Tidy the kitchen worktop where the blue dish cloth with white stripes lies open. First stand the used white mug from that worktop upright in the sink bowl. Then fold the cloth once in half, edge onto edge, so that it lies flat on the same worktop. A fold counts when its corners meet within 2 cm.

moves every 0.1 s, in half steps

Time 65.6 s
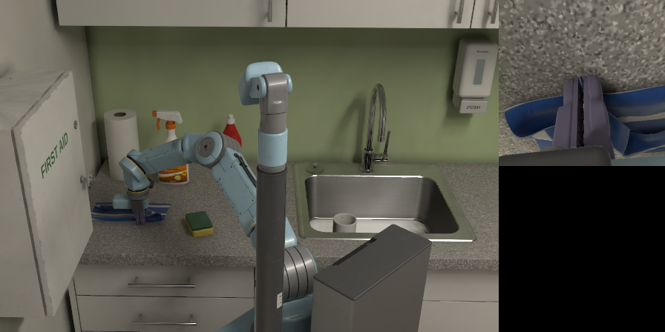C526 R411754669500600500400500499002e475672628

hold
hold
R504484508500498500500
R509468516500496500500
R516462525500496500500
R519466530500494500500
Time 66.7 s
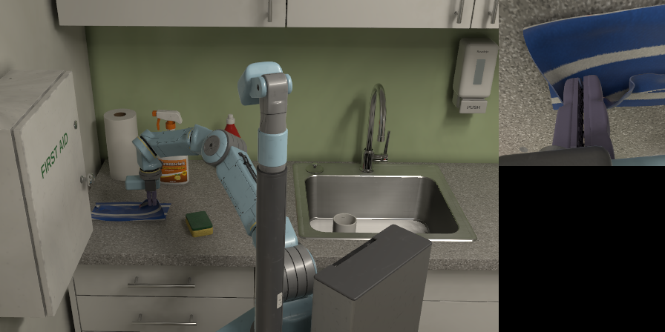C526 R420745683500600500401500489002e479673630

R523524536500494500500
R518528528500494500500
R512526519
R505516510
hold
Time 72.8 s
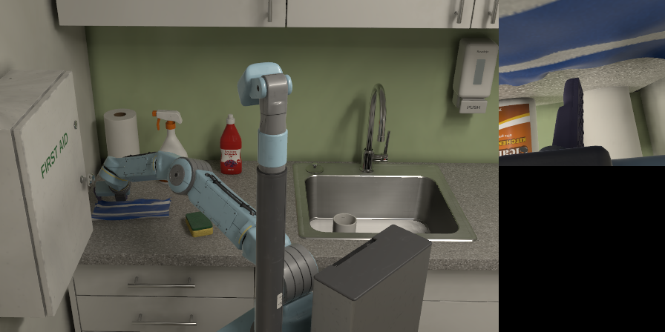C526 R392751702493579561401500489072e456687621

R499522502
hold
hold
R500500500
R500500500
R500488500
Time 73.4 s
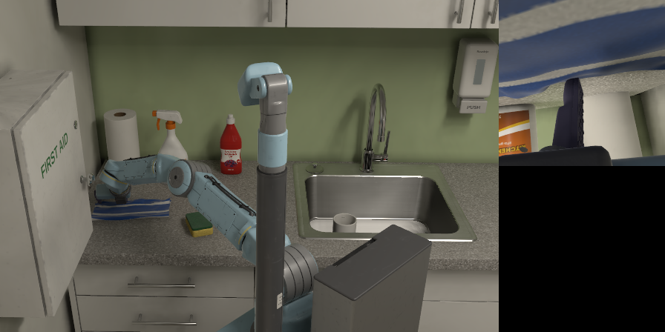C526 R392753702493579561401500489072e456689622

R500476500
R500468500
R500466500
R500466500
R500474500
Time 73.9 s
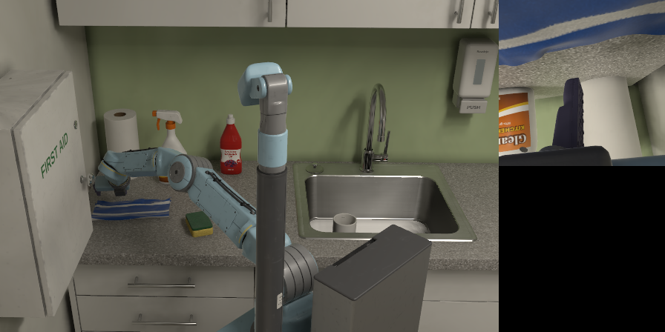C526 R392745702493579561401500489072e456684621

R500488500
hold
hold
R517498500494502500500
R538500501487502500500
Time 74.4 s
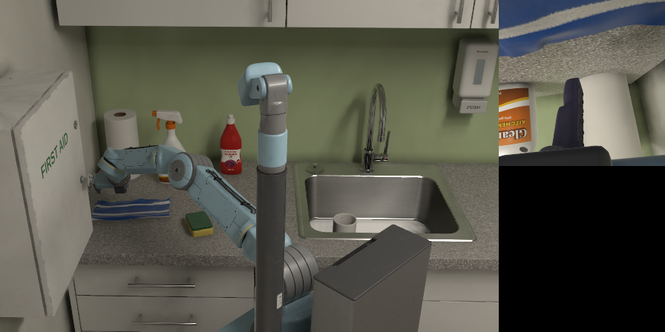C526 R393743702494580560401500489072e457683621

R560500505479504499500
R573502505473504499500
R580498504471504498500
R582498502471506498500
R578500503471506498500
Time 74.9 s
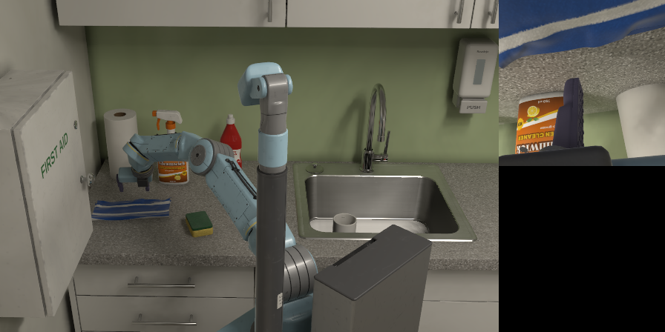C526 R412743703497592540400500493072e471676628

R573500503471504498500
R559500502477502498500e539506521
R540500502485502499500
R519500501492502499500
R506500500
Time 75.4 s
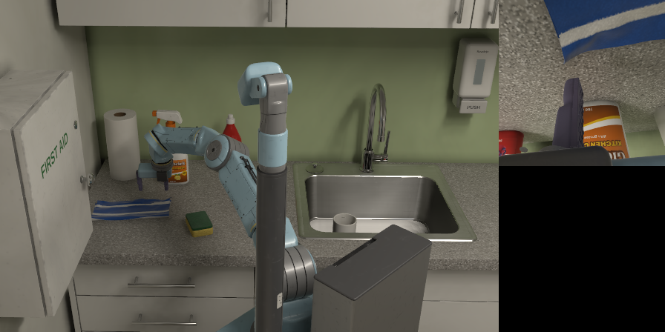C526 R426743704499597523400500496072e480677632

hold
hold
R506480500
R516458497498504499500
R534442489494512500500
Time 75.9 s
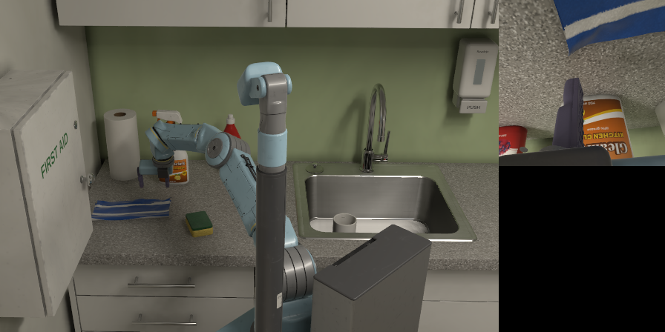C526 R428738703499598522400500497072e481674632

R549440477487520502500
R556444469484526503500
R557454466482528502500
R555462467480528501500
R550464467482528502500
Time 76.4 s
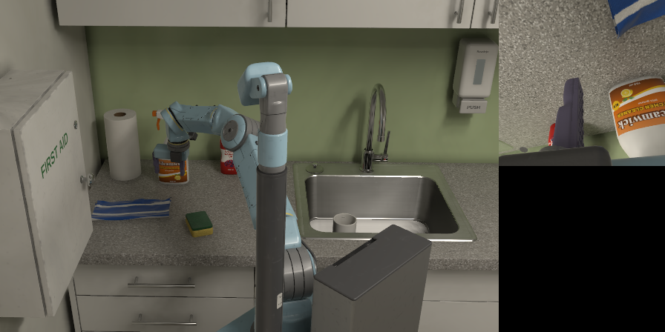C526 R442724695501600508402499521072e493660629

R539472474487522502500
R528480482491514501500
R514492492
R503498497497502501500
hold
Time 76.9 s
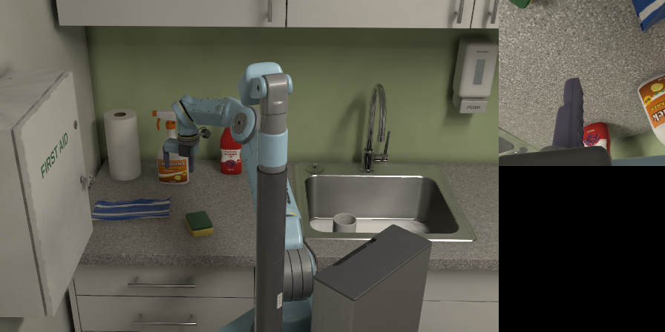C526 R448720691500600500405500532072e498654628

R499502502
hold
hold
hold
hold
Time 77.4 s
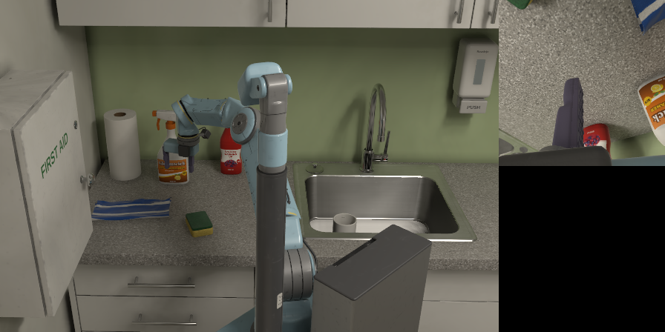C526 R448720691500600500405500532072e498655628

hold
hold
hold
hold
hold
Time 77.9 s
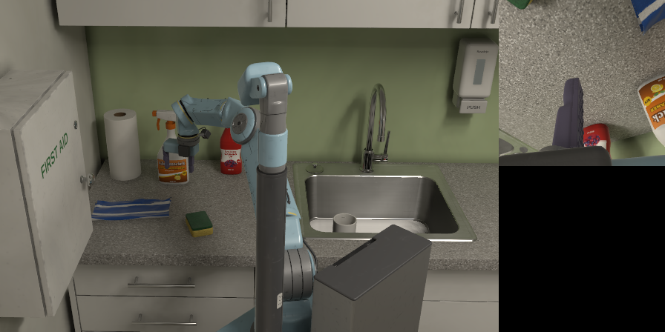C526 R448720691500600500405500532072e498655628

done
